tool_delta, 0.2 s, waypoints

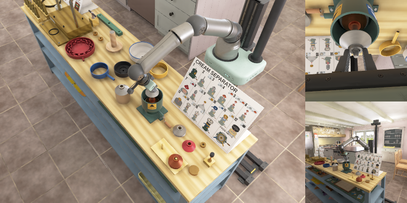R 0 1041 881, 33 89 32, -69 0 72, 27. Base. Camera 2049, 0 80 60, 100 0 0

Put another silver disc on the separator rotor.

R516499530501499500490 B500500500
